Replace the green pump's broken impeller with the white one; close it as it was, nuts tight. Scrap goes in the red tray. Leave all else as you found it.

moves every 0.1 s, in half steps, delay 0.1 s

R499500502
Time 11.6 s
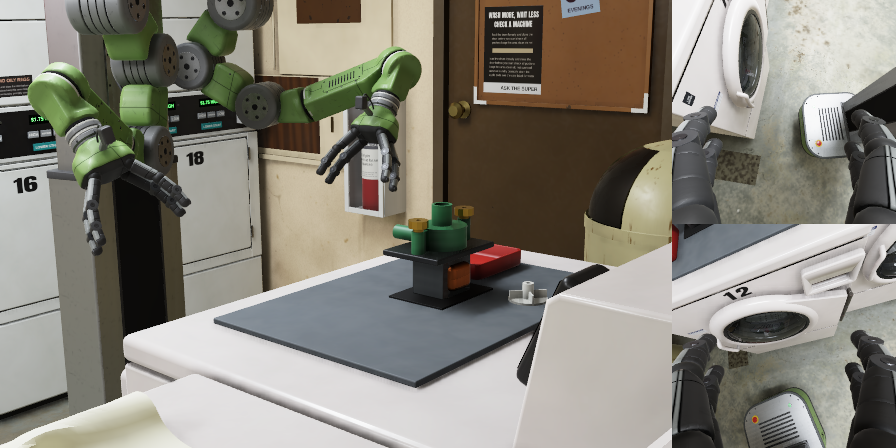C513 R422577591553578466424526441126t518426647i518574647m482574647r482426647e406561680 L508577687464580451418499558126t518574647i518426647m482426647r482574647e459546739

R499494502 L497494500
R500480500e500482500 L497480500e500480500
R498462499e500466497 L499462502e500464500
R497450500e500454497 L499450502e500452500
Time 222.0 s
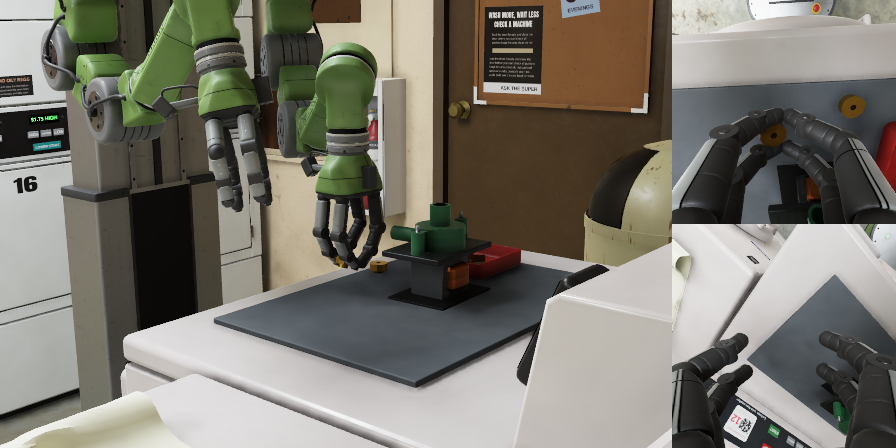C513 R471553516518595475501525597069t518458647i518542647m482542646r482458647e421532585 L502585562500600500571500571000t519506646i518493647m482493647r482505646e486546633

Li500505498
hold
hold
L500502503501500498500t500498499r500497498
L500508503502500497500
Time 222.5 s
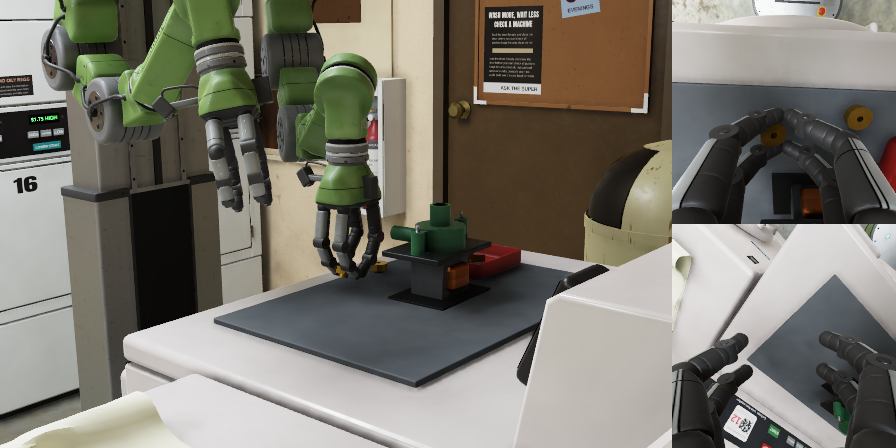C513 R471553516518595475501525597069t518458647i518542647m482542646r482458647e421532585 L502588562500600500567500574000t519506646i518493647m482493647r482505646e486548633

L499510502505500496500
L499508502505500496500
L499508502504500495500
L499510502504500495500t500499499
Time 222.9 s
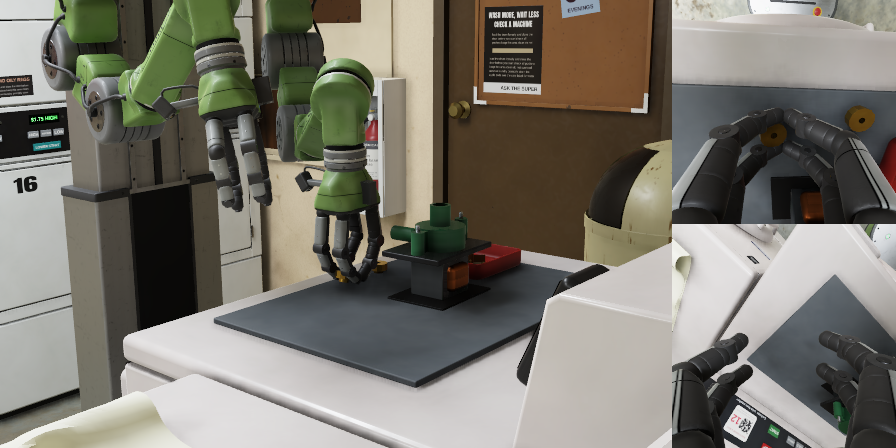C513 R471553516518595475501525597069t518458647i518542647m482542646r482458647e421532585 L502589562503600503567496574000t519506646i518493647m482493647r482506646e485548632

hold
hold
Lt500498499m500503498
hold
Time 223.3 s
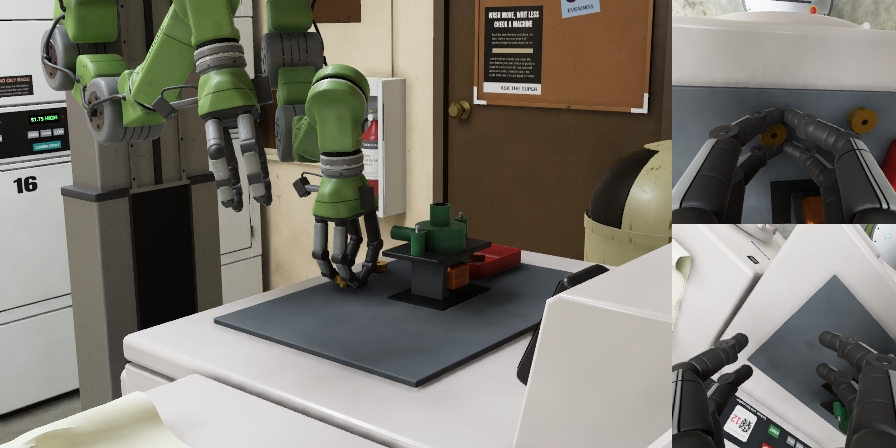C513 R471553516518595475501525597069t518458647i518542647m482542646r482458647e421532585 L502591562505600505567493574000t519506646i518493647m482493647r482506646e485548632

Lt500507500i500495500m500494500r500505500
Lt500506499m500495500
Lt500507500m500495500
Lt500508501i500495500m500496501r500505500
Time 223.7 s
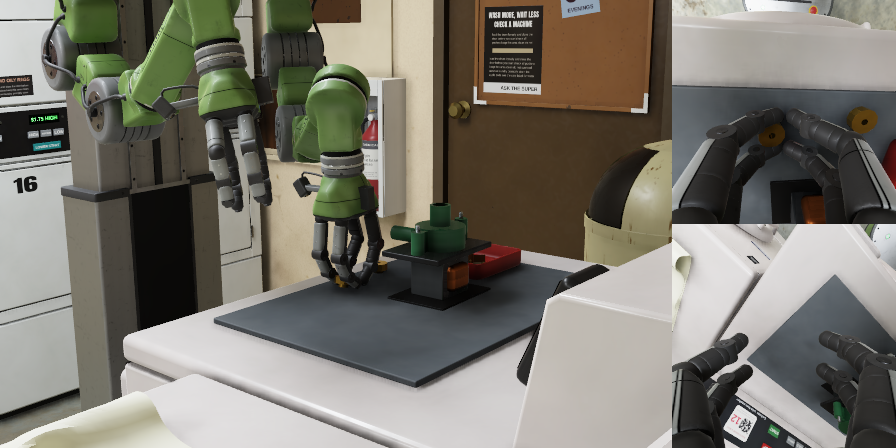C513 R471553516518595475501525597069t518458647i518542647m482542646r482458647e421532585 L502591562505600505567493574005t518511645i518490647m482490646r482508645e485548632

Lt500509501i500495500r500505500
Li500495501m500499501r500505500
Li500493502r500506501
Li500493502m500501500r500505501
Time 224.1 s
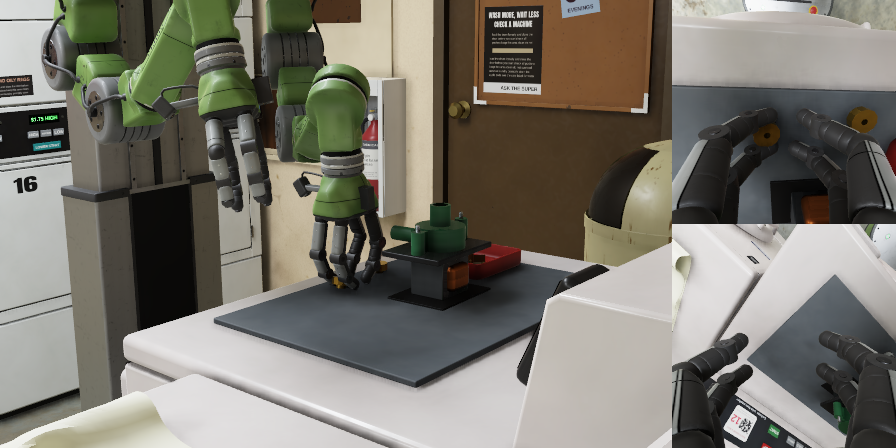C513 R471553516518595475501525597069t518458647i518542647m482542646r482458647e421532585 L502591562505600505567493574019t518520646i518485647m482487647r482514645e485548632

hold
hold
L499500504498500503500i500478502r500503501
L499500504494500505500i500477502
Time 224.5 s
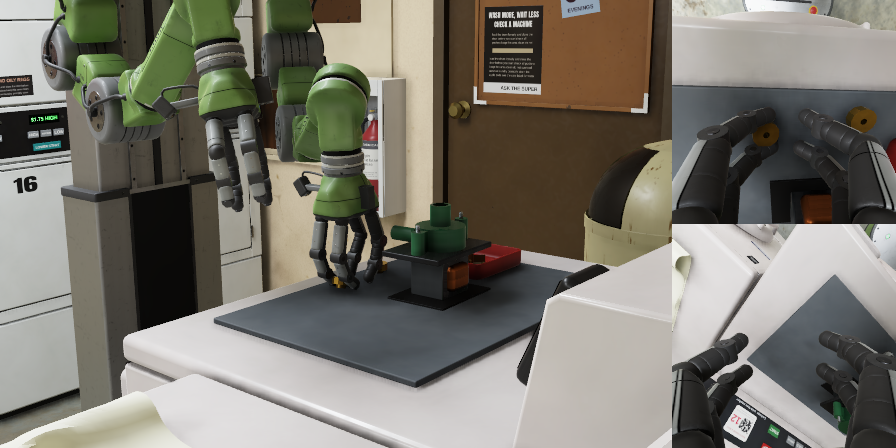C513 R471553516518595475501525597069t518458647i518542647m482542646r482458647e421532585 L502591562505600505567493574022t518521646i518484647m482487647r482518646e485548632

Li500476502
Li500475500r500501500
Li500475498
Li500475497
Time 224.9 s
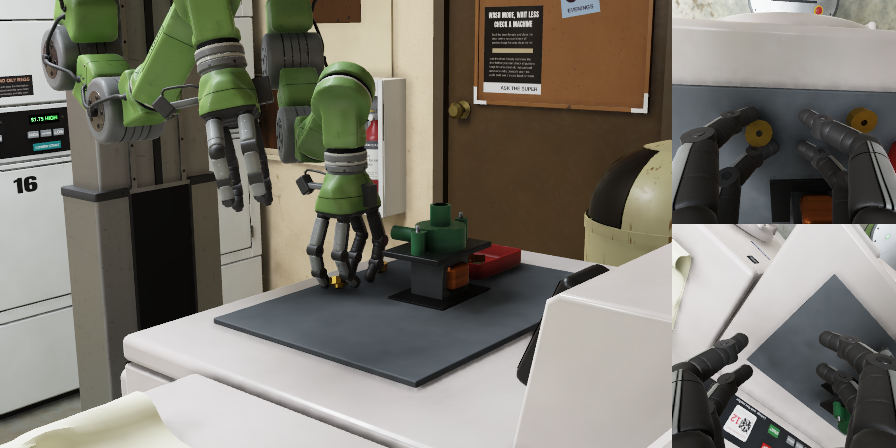C513 R471552516518595475501525597069t518458647i518542647m482542646r482458647e421532585 L502590562502600502567497574040t518521646i518466649m482488647r482521647e486549633

Li500477496
Li500482495
Li500500499
Li500512502
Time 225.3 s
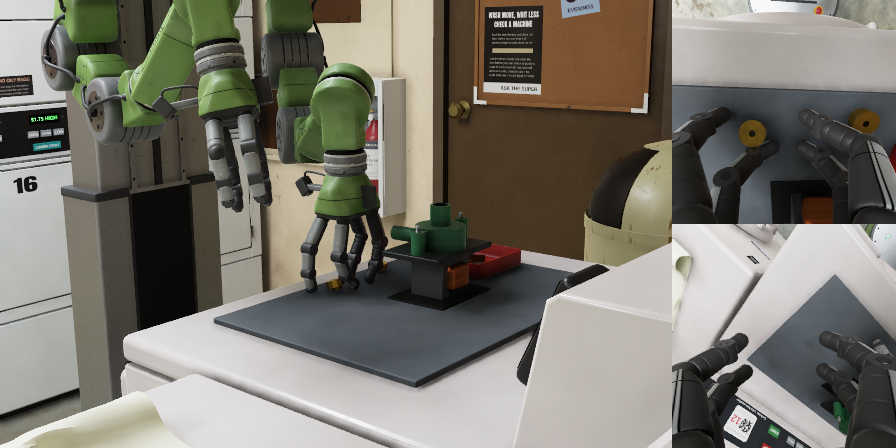C513 R471553516518595475501525597069t518458647i518542647m482542646r482458647e421532585 L502591562502600502567497574067t518521646i518438645m482488647r482521647e485549633

Li500516503
Li500512502
Li500509501
Li500511501
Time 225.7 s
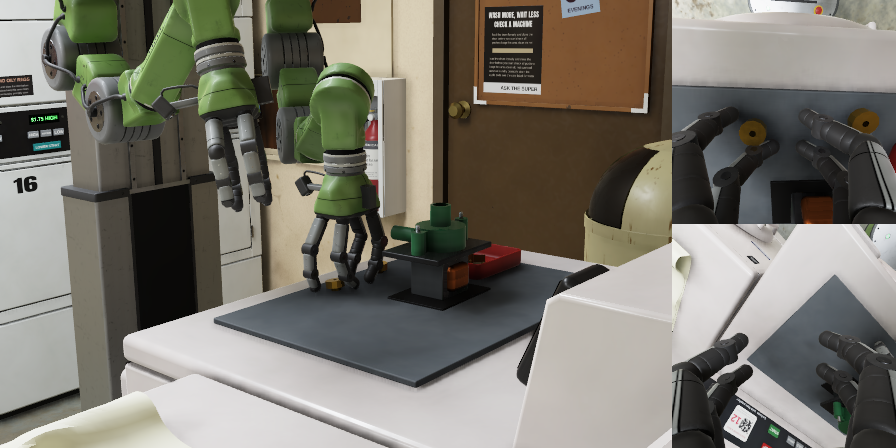C513 R471552516518595475501525597069t518458647i518542647m482542646r482458647e421532585 L502591562502600502567497574056t518521646i518449647m482488647r482521647e485549633

Li500513501
Li500513501
hold
Li500506500
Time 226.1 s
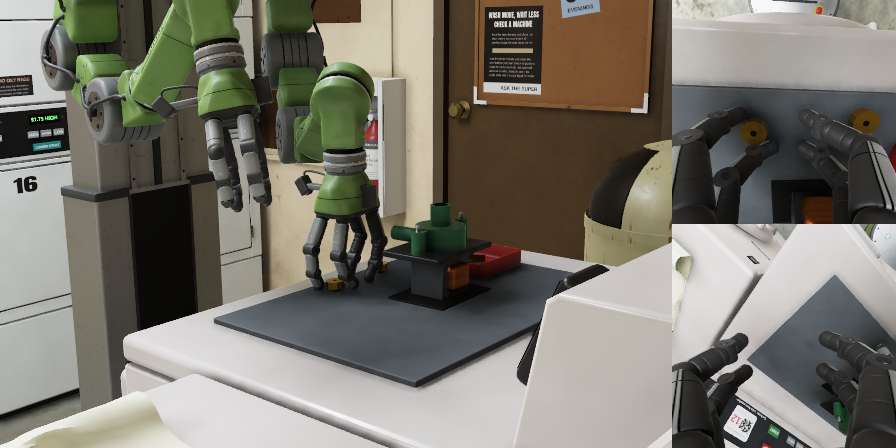C513 R471553516518595475501525597069t518458647i518542647m482542646r482458647e421532585 L502591562502600502567497574048t518521646i518457648m482488647r482521647e485549633

Li500499500
Li500493499
Li500488498
L500488503i500483497
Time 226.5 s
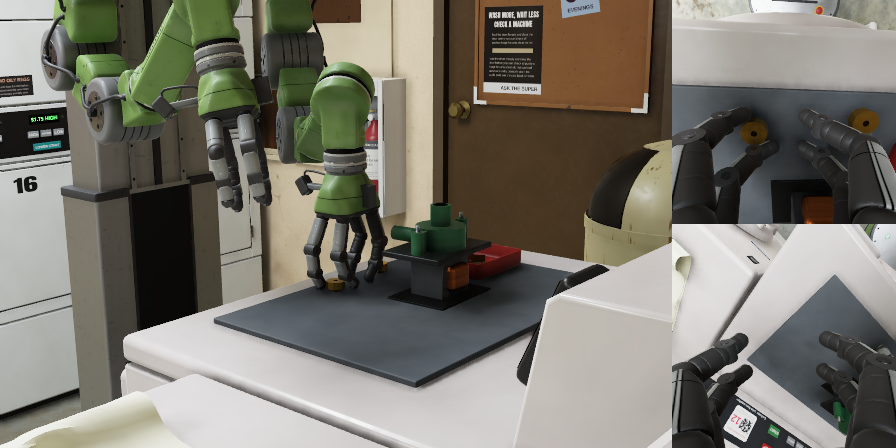C513 R471553516518595475501525597069t518458647i518542647m482542646r482458647e421532585 L502591562502600502567497574046t518521646i518459648m482488647r482521647e485549633

L499472502i500482497
L490462493499500502500i500495499
L483464485498500503500i500506501
L478472479496500502500i500510501
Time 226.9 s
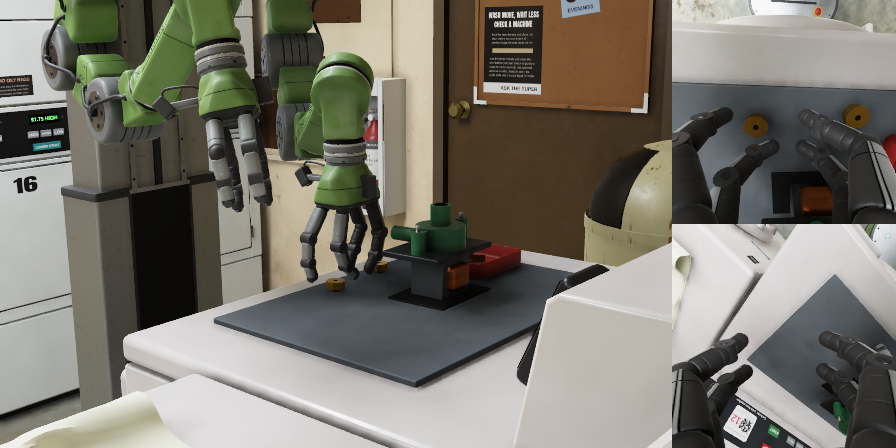C513 R471553516518595475501525597069t518458647i518542647m482542646r482458647e421532585 L502586561502600502567497574063t518521646i518442645m482488647r482521647e485547632

L476482478496500502500i500508501
L483490485
L492494494499500502500
hold
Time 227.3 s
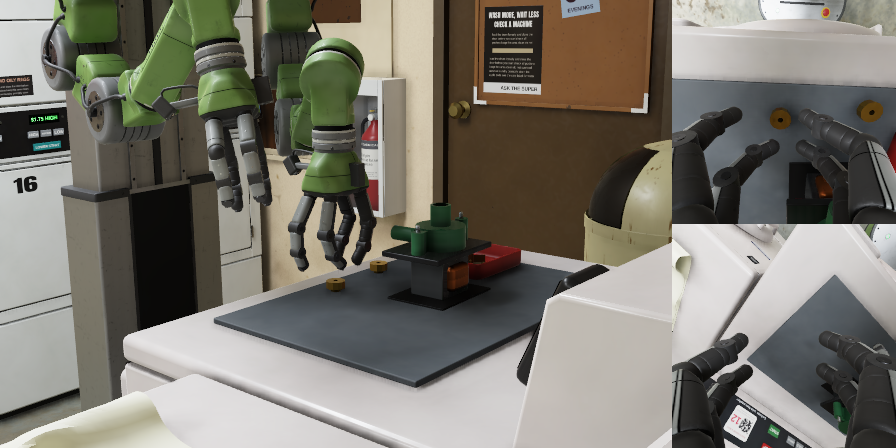C513 R471553516518595475501525597069t518458647i518542647m482542646r482458647e421532585 L498582557501600500567500574054t518521646i518452646m482488647r482521647e485545629

hold
Li500502500m500494500r500498500
Lt500497501i500508500
Li500512500
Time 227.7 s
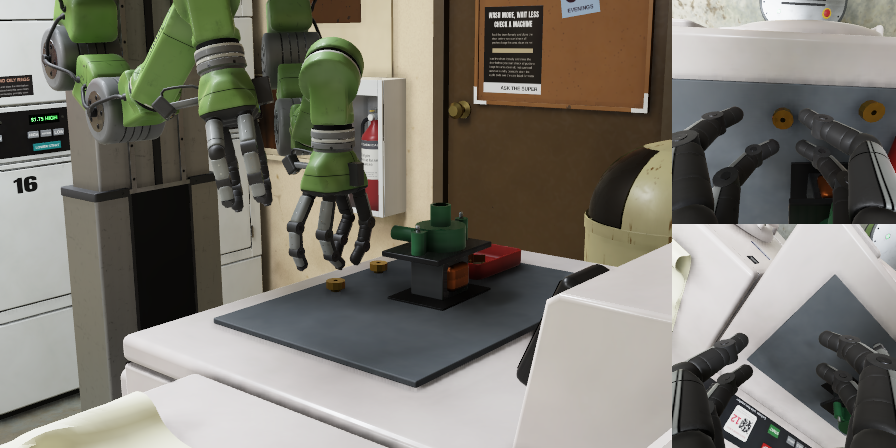C513 R471553516518595475501525597069t518458647i518542647m482542646r482458647e421532585 L497582556500600500567500574053t518521646i518452646m482487647r482521647e485545628

Lt500498500i500512500m500497500
Li500512500
Li500512500
Li500512500
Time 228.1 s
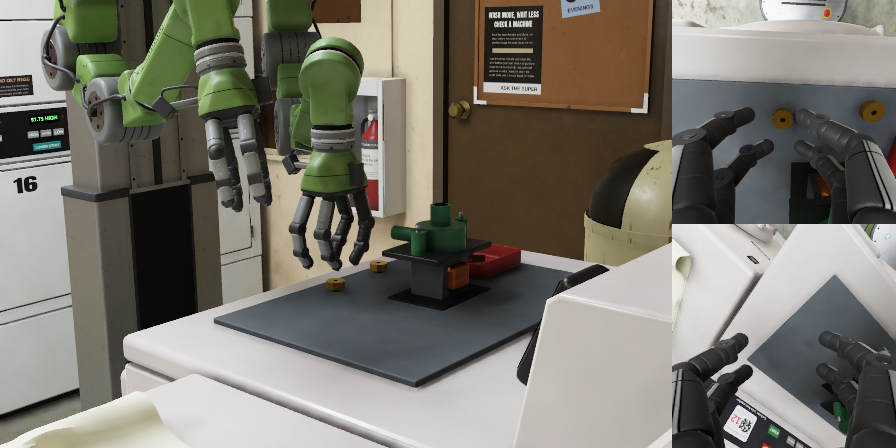C513 R471553516518595475501525597069t518458647i518542647m482542646r482458647e421532585 L497582556500600500567500574037t518519647i518465646m482482647r482519647e485545628

Li500512500
L500500503t500495499i500505499m500507498r500492498
L500512503t500499500i500501500m500500499r500499500
L499530502t500501500i500503500m500499500r500501500
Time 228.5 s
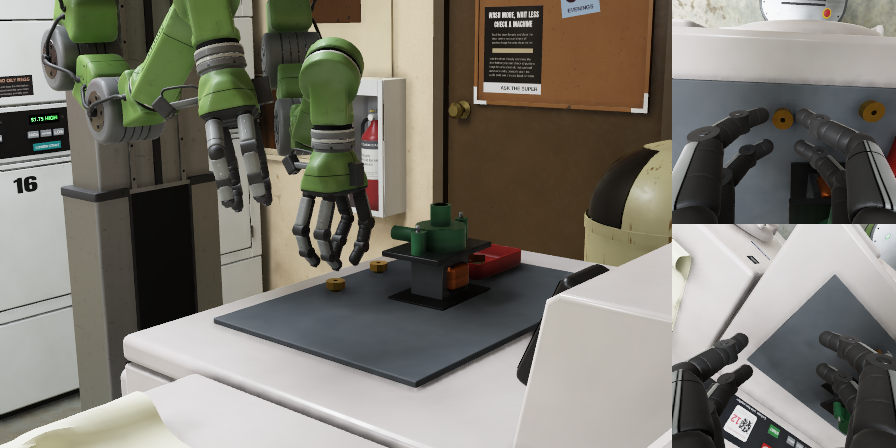C513 R471553516518595475501525597069t518458647i518542647m482542646r482458647e421532585 L497583556500600500567500574022t518517646i518478646m482484646r482516646e485545629

L499538502
L500536503
L500524503
L500510503
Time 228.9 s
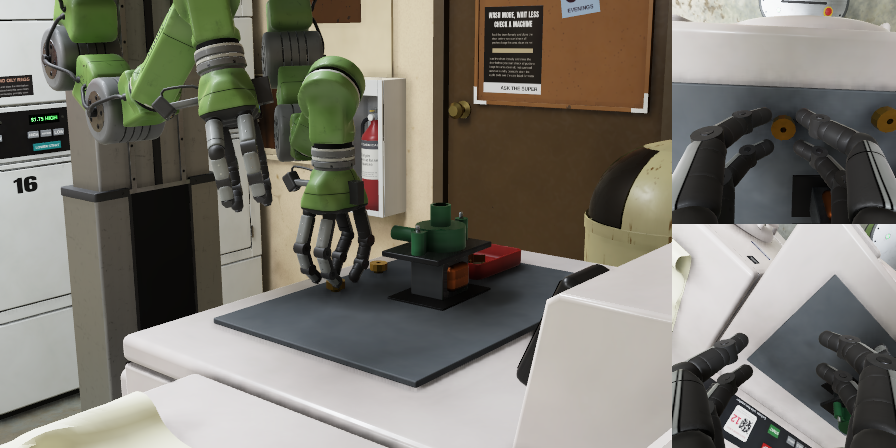C513 R471553516518595475501525597069t518458647i518542647m482542646r482458647e421532585 L497589556500600500567500574022t518519646i518481646m482482646r482518647e485548630

hold
hold
Lt500499500i500501500m500501500r500498500
Lt500496500i500504500m500504500r500495500
Lr500495500
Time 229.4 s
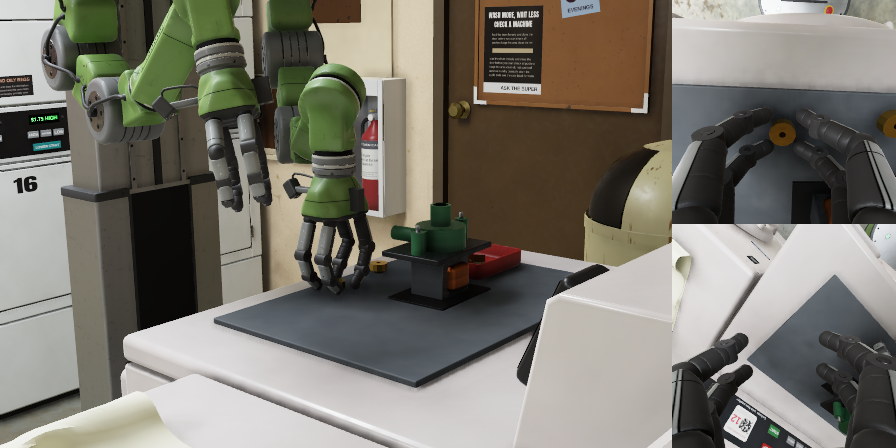C513 R471553516518595475501525597069t518458647i518542647m482542646r482458647e421532585 L497591556500600500567500574022t518519646i518481646m482482646r482518647e485548630

Lt500496500i500504500m500504500r500495500
Lt500496500i500505500m500505500r500495500
Lt500496500r500495500
Lt500496500i500505500m500505500r500495500
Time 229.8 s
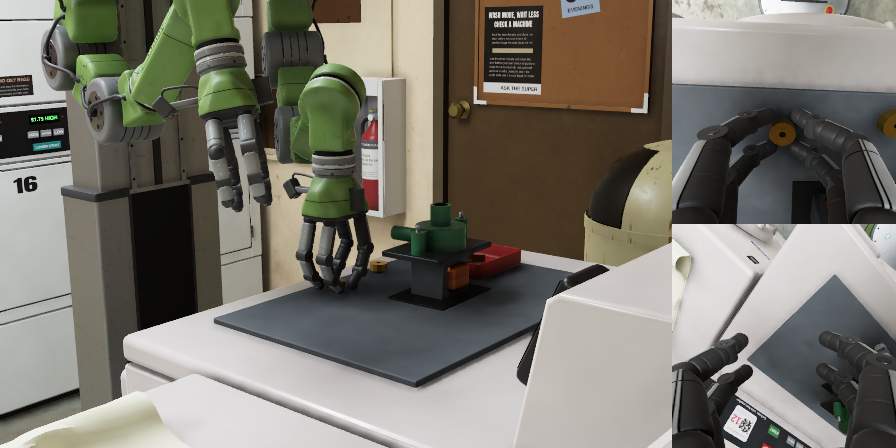C513 R471553516518595475501525597069t518458647i518542647m482542646r482458647e421532585 L497591556500600500567500574012t518514646i518486646m482486646r482513647e485548630

Lt500496500i500505500m500505500r500495500
Lt500496500i500505500m500505500r500495500
Lt500496500i500501500m500505500r500495500
Lt500496500i500499500m500505500r500500499
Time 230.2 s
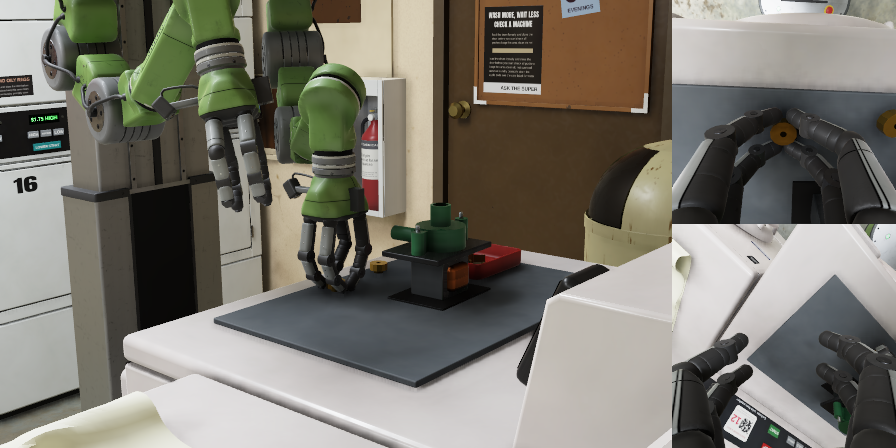C513 R471553516518595475501525597069t518458647i518542647m482542646r482458647e421532585 L497591556500600500567500574002t519509646i518491647m482491647r482508647e485548630

Lt500499499i500504498m500504498r500495497
Lt500495497i500511496m500510495r500489495
Lt500491495i500517492m500515492r500483492
L499496502t500490495i500517492m500516491r500482491
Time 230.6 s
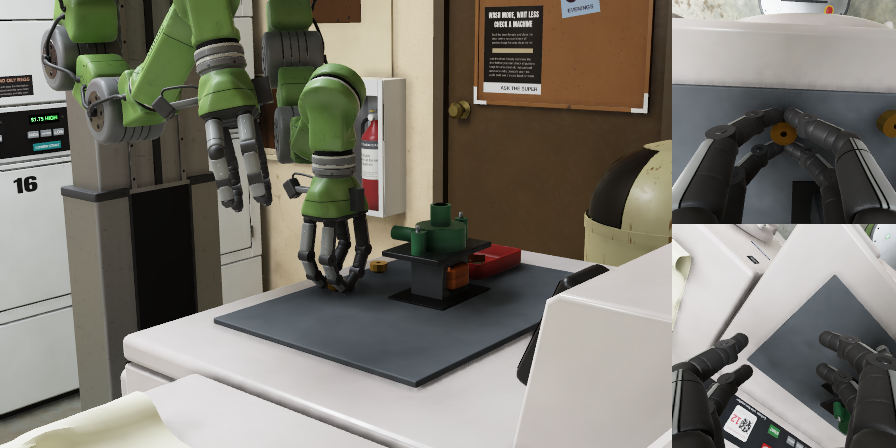C513 R471553516518595475501525597069t518458647i518542647m482542646r482458647e421532585 L497591556500600500567500574000t519507646i518492646m482494647r482507647e485548630

L499486502m500516492
L500476503
L500470503
L500470503
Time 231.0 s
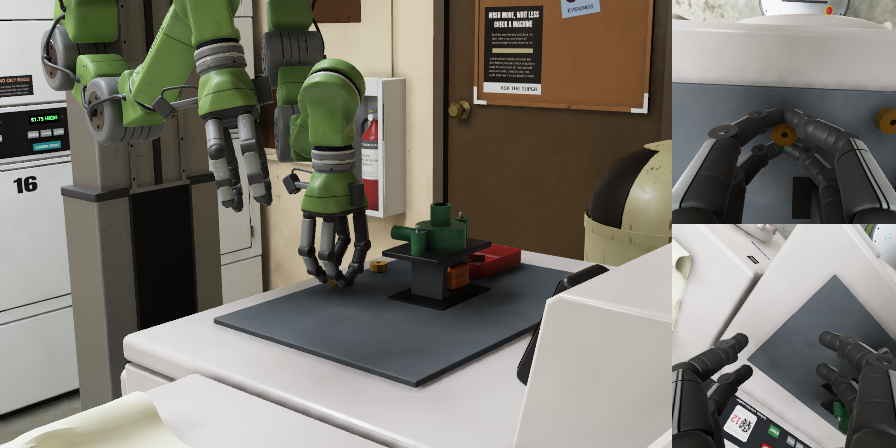C513 R471553516518595475501525597069t518458647i518542647m482542646r482458647e421532585 L497589556500600500567500574000t519506645i518494645m482494646r482505646e485548629

L498480503
hold
L500498503
hold
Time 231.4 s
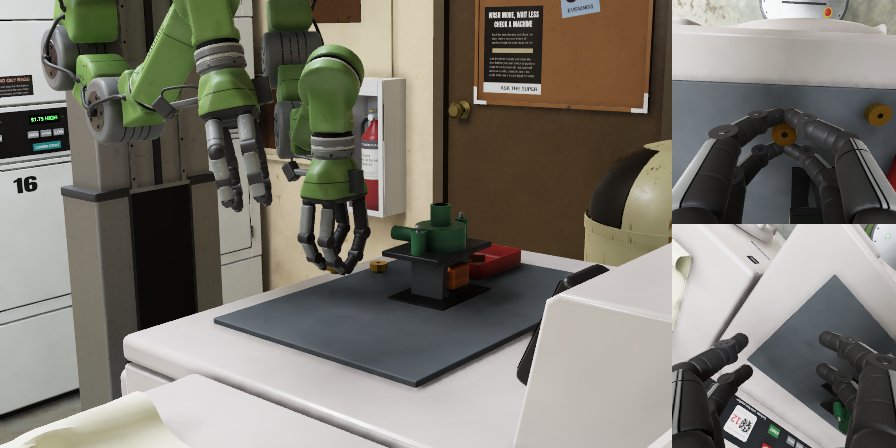C513 R471553516518595475501525597069t518458647i518542647m482542646r482458647e421532585 L497585556500600500567500574000t519506645i518495645m482494646r482505646e485546629

hold
hold
L504484501500478500500
L511470495500454500500
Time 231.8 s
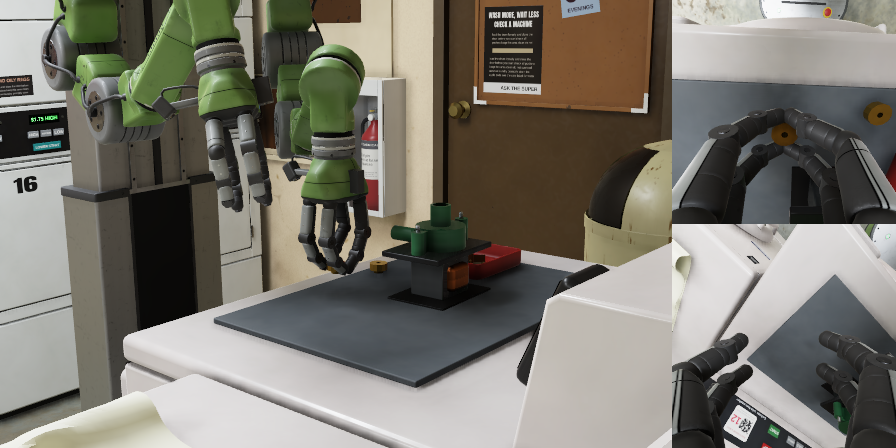C513 R471553516518595475501525597069t518458647i518542647m482542646r482458647e421532585 L497584556500600500566500575000t519506645i518495645m482494646r482505646e485546629

L522458486500430500500
L533454482500416500500
L541452478500406500500
L545454476500404500500
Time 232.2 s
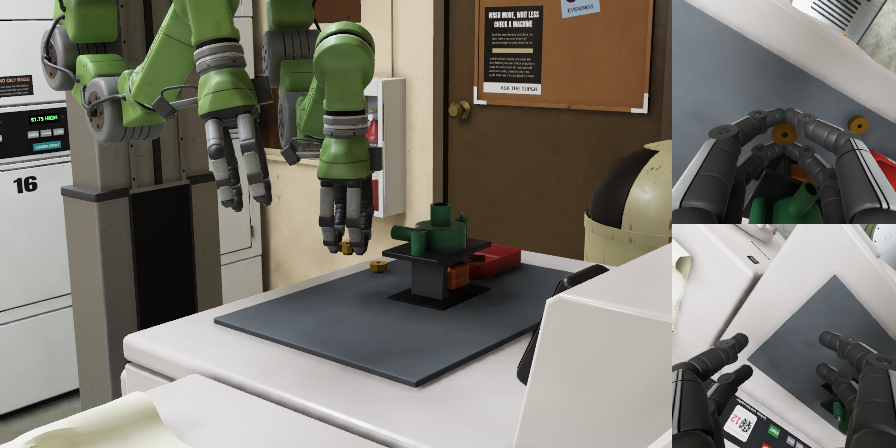C513 R471553516518595475501525597069t518458647i518542647m482542646r482458647e421532585 L503576553500600500519500598000t519506645i518495645m482494646r482505646e487542624

L546456474498402499500
L546458474498402499500
L546460474498402499500
L548462475500404500500
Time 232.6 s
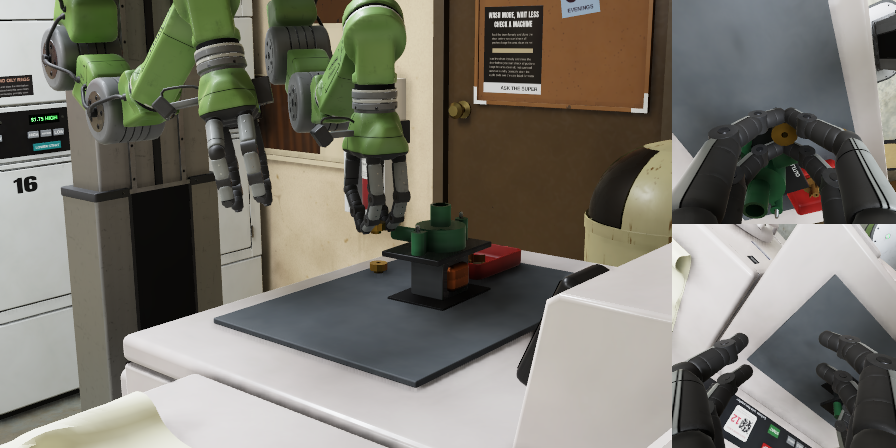C513 R471553516518595475501525597069t518458647i518542647m482542646r482458647e421532585 L512568547500600500451500587000t519506645i518495645m482494646r482505646e492534617

L549464474500406500500
L546468474498412499500
L537482480498434499500
L527496487498460499500
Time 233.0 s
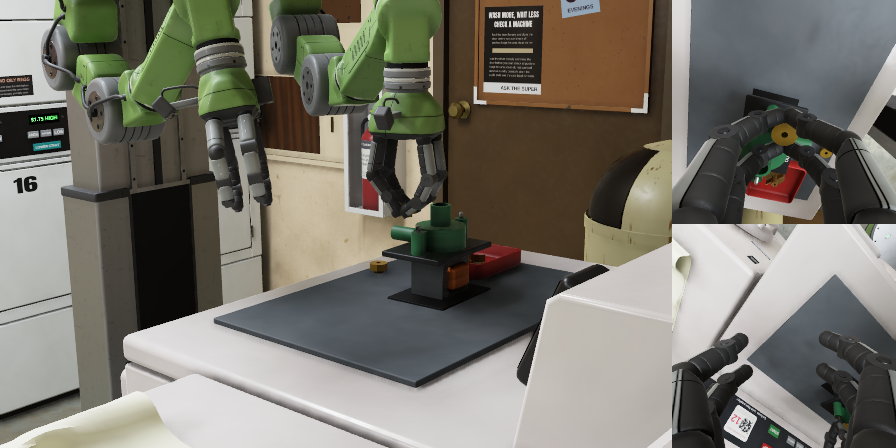C513 R471553516518595475501525597069t518458647i518542647m482542646r482458647e421532585 L523561540500600501407500536000t519506645i518495645m482494646r482505646e499526608

L512500497498482499500
L503498502
hold
hold
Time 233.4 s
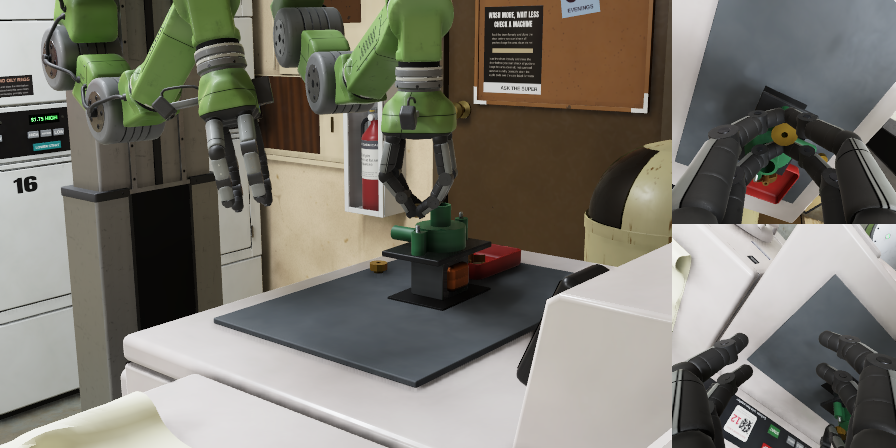C513 R471553516518595475501525597069t518458647i518542647m482542646r482458647e421532585 L525561539500600500404500528000t519506645i518495645m482494646r482505646e500526607

L498502506
L498506506
L498508506
L496506505
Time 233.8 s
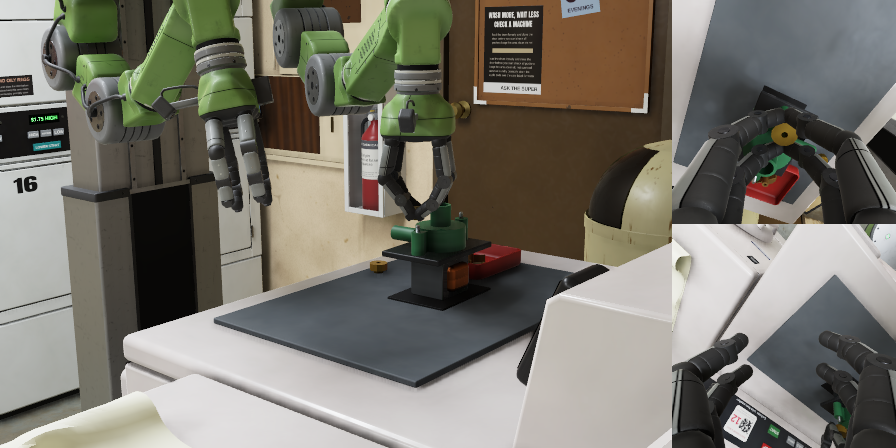C513 R471553516518595475501525597069t518458647i518542647m482542646r482458647e421532585 L525562539500600500404500528000t519506645i518495645m482494646r482505646e500526608

L498506506
L499506504
L499506504
L500506503
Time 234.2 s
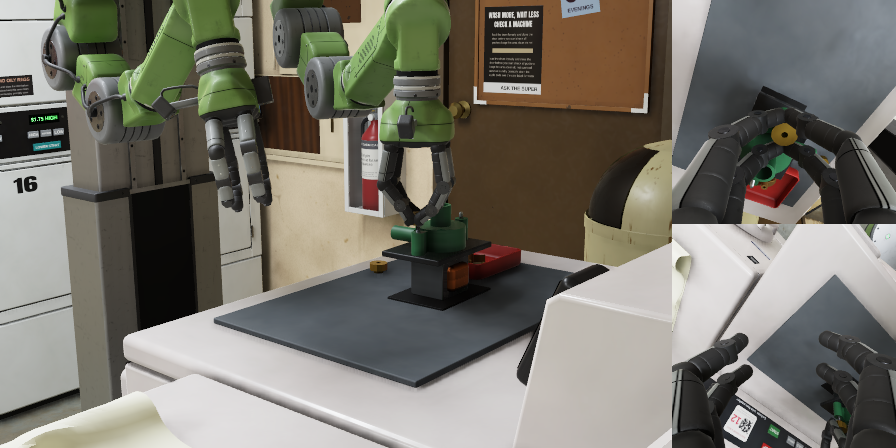C513 R471553516518595475501525597069t518458647i518542647m482542646r482458647e421532585 L524564540500600500404500528000t519506645i518495645m482494646r482505646e500528608

L499506504
L499504504
hold
L498500503
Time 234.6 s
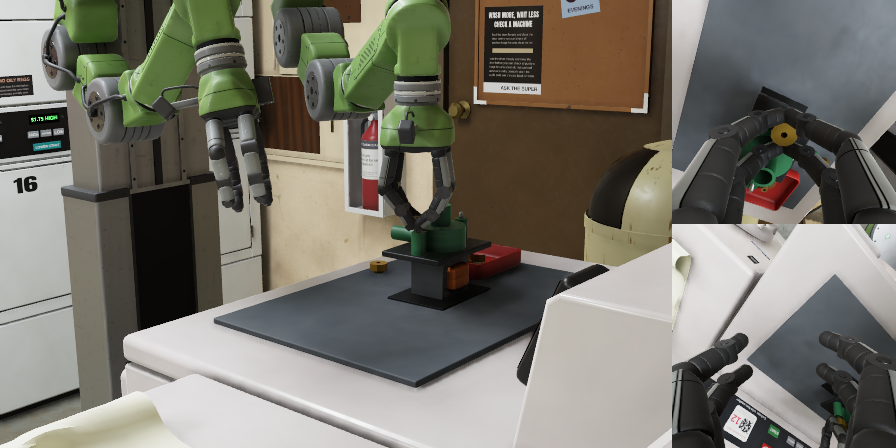C513 R471553516518595475501525597069t518458647i518542647m482542646r482458647e421532585 L525566540500600500404500528000t519506645i518495645m482494646r482505646e500528608

hold
hold
L498500503499510502500
L498500503499522502500
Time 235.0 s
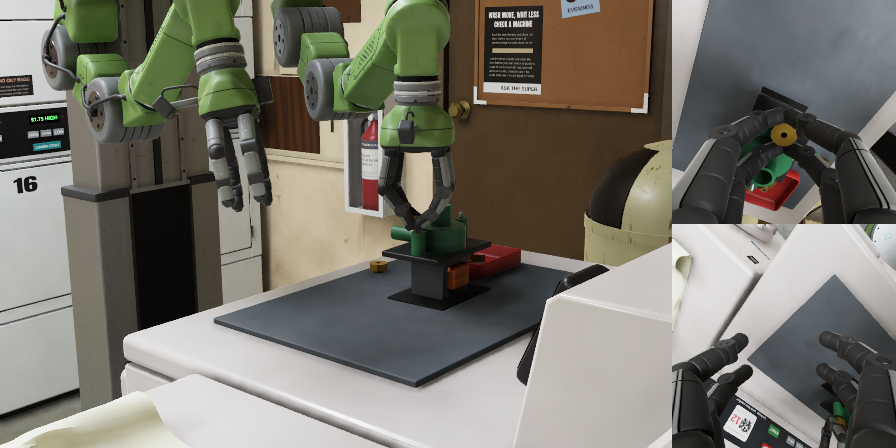C513 R471553516518595475501525597069t518458647i518542647m482542646r482458647e421532585 L524566540500600500404500529000t519506645i518494645m482494646r482505646e500528608

L498500503500532500500
L498500503500538500500
L498500503500540500500
L498502503500544500500
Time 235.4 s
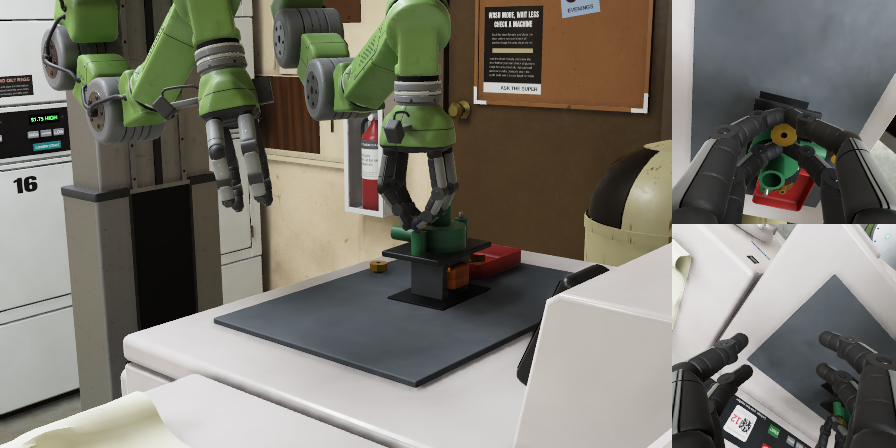C513 R471553516518595475501525597069t518458647i518542647m482542646r482458647e421532585 L524566540500600500414500550000t519506645i518494645m482494646r482505646e500528609

L498502503500568500500
L498500503500598500500
L498500503500614500500
L498502503500616500500
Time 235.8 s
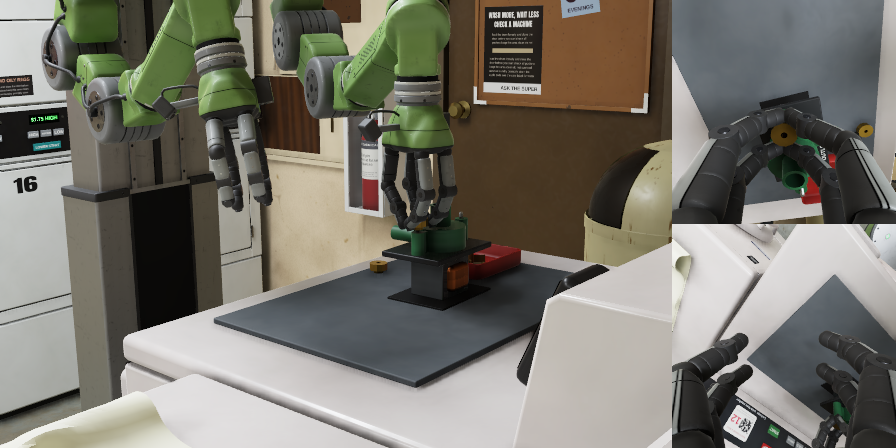C513 R471553516518595475501525597069t518458647i518542647m482542646r482458647e421532585 L525566540500600500453500588000t519506645i518494645m482494646r482505646e500527609

L496502505500616500500
L496500505500616500500
L498500503500616500500
L498500503502616501500
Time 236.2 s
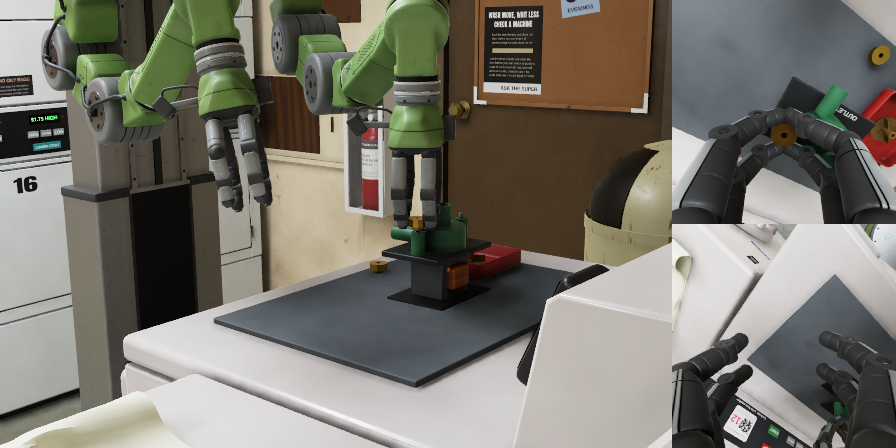C513 R471553516518595475501525597069t518458647i518542647m482542646r482458647e421532585 L524566539500600500533500594000t519506645i518495645m482494646r482505646e499526610

L499502504502616501500
L499502504500616500500
L499500504500614500500
L499500504500616500500
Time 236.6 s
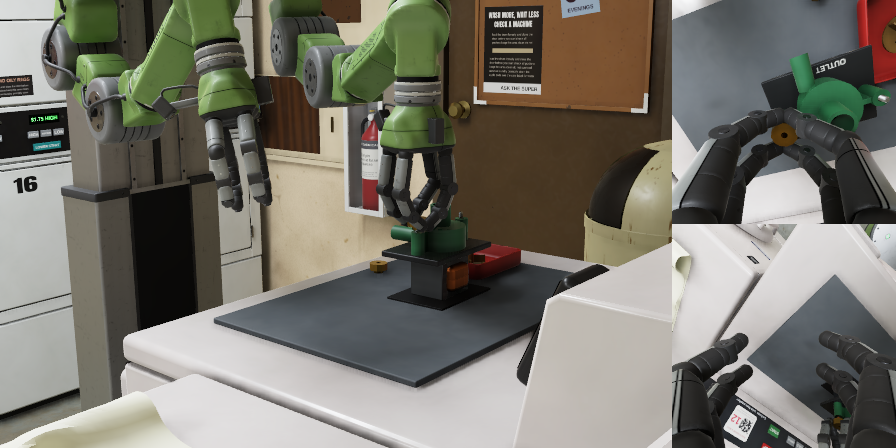C513 R471553516518595475501525597069t518458647i518542647m482542646r482458647e421532585 L524566539500600500592500540000t519506645i518495645m482494646r482505646e499523610

L499502504500616500500
L499500504500616500500
L499500504500616500500
L500502503500614500500
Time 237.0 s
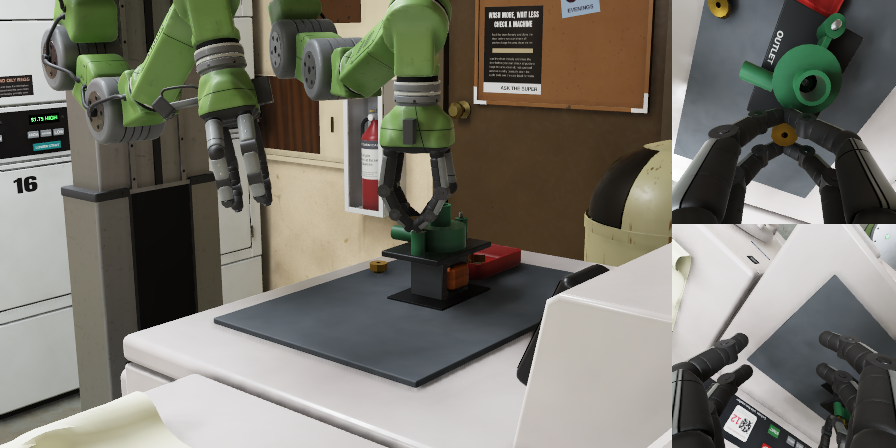C513 R471553516518595475501525597069t518458647i518542647m482542646r482458647e421532585 L524566540500600500586500450000t519506645i518495645m482494646r482505646e499520611

L500500503500614500500
L499500504500616500500
L500502503500616500500
L500502503500616500500
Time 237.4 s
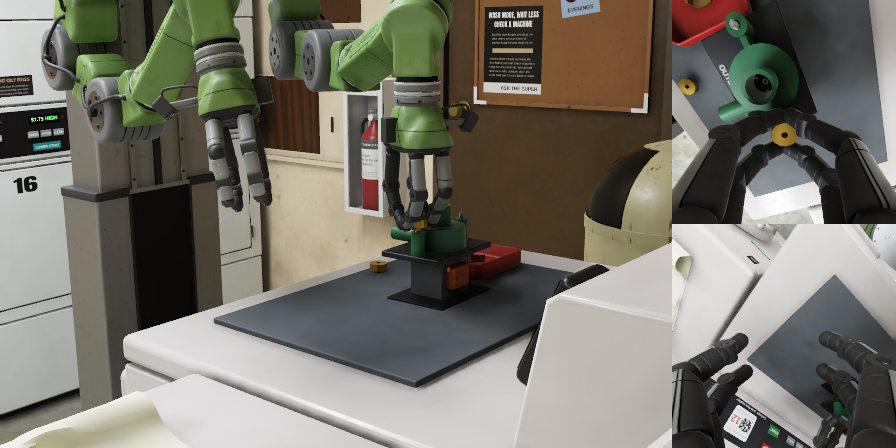C513 R471553516518595475501525597069t518458647i518542647m482542646r482458647e421532585 L524566540500600501531501405000t519506645i518495645m482494646r482505646e499517611

L499500504500616500500
L499500504497614500500
L499500502499614502500
Re501502498 L499500502500616500500e499474502
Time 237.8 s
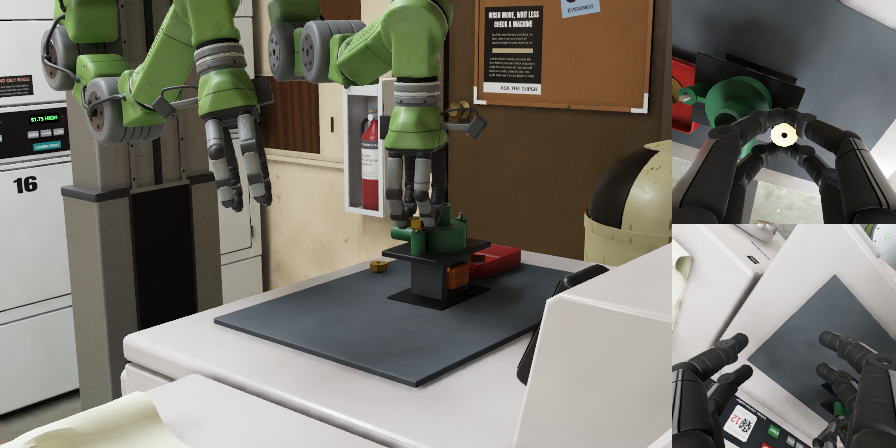C513 R471553516518595475501525597069t518458647i518542647m482542646r482458647e421532585 L524566540500600500452500413000t519506645i518495645m482494646r482505646e498514612

L499500502500616500500
L498500503500616500500e500490503
L498500503500616500500
L498500503500608500500
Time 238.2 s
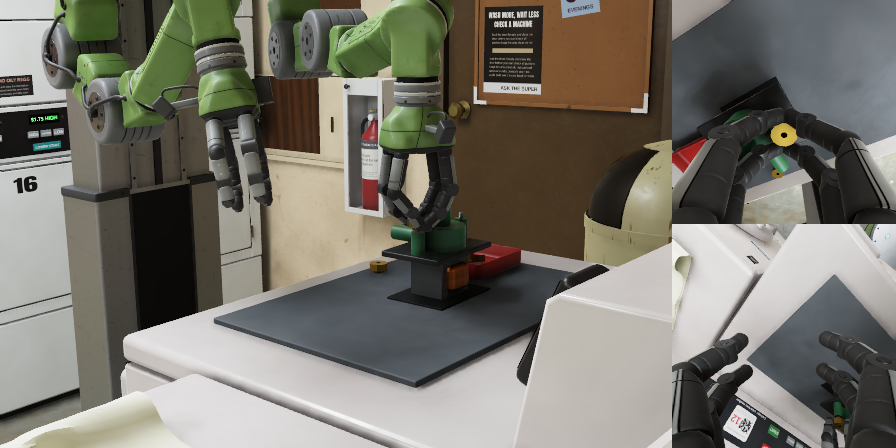C513 R471553516518595475501525597069t518458647i518542647m482542646r482458647e421533585 L524566540500600500403500477000t519506645i518494645m482494646r482505646e498510612

L500500503499568502500
L499500504499526502500
hold
hold
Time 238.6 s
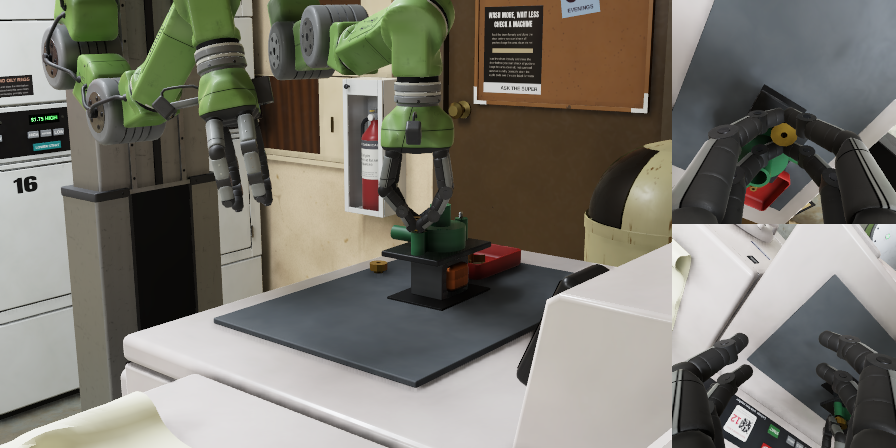C513 R471553516518595475501525597069t518458647i518542647m482542646r482458647e421533585 L524566540500600500402500518000t519506645i518494645m482494646r482505646e498508613

L498498503500500500500i500514493m500515492r500484492
L498494503t499496498i500509496m500510495r500490495e502506497
L499486502t499503500i500499499m500499498r500501498
L499480502500494500500t499508501i500492501m500493500r500508500
L500476503498472499500t500508501i500491501m500492501r500509501
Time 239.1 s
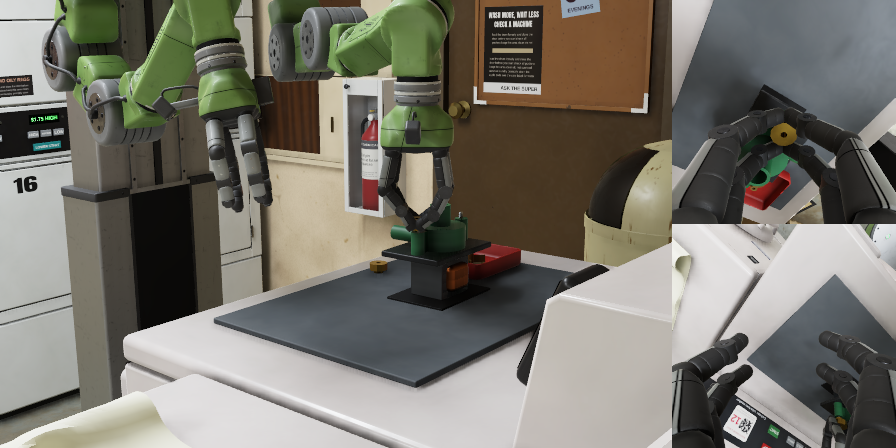C513 R471553516518595475501525597069t518458647i518542647m482542646r482458647e421533584 L524566540500600500402500518000t519507645i518494646m482493646r482506646e498509612

L499480504498444499500t500506501i500491501m500493501r500508501
L499490504500414500500i500496501m500496501r500504501
L500498503500394500500i500499500m500499500
L502500501500386500500i500501500
